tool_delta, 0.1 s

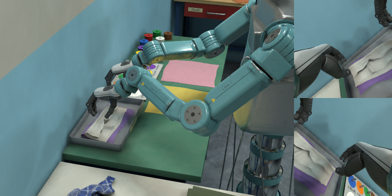R -103 811 1492, -20 98 5, -95 -21 22, 30, tips 15 24 124, 21 69 126, 4 70 125. L -148 810 1307, -20 98 4, 95 20 -23, 30, tips 15 -24 124, 21 -69 126, 4 -70 125. Base. Camera 917, 1 49 87, 100 -2 0

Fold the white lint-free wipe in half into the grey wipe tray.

R501499508497501499504t500499500i500501500m500501500 L499501509503500502504t500501500i500499500m500499500 B500500500
